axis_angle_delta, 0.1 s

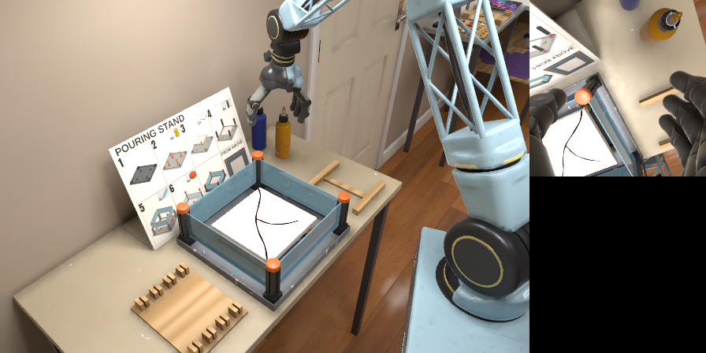R 613 -441 237, 12 -9 -99, -74 -67 -3, 118, tips 0 -75 177, 30 69 179, 0 67 178, -30 67 178. Base. Camera 251 622 897, 27 -73 -62, -94 -35 0

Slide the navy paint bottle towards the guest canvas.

position: 2.5 -4.3 0.6; rotation: -0.45 -0.36 0.82 10.0; gripper: 10.1; thumb: 0.0 0.8 -0.1; index: 0.0 -1.1 0.0; middle: 0.0 -1.1 0.0; ring: 0.0 -1.1 0.0
base: 0.0 0.0 0.0
